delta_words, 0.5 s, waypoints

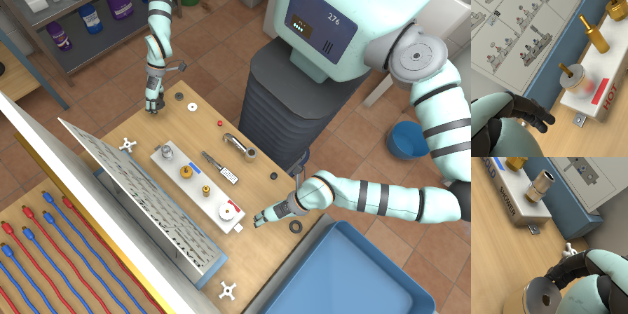R -204 836 533, 0 100 0, -36 0 -93, 41, tips 12 13 104, 20 67 105, 5 67 105. L 163 778 137, 1 100 -2, 90 0 44, 60, tips 13 -3 105, 20 -76 106, 5 -75 105. Base. Camera 881, 8 92 38, 100 -9 0

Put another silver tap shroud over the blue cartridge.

R right 34 up 65 near 73 ccw 3 close 15t502521495i499487498m500489497 L right 99 down 53 near 13 tipaway 1 ccw 8 tipleft 1 open 1t500500500i500500500m500500500 B500500500
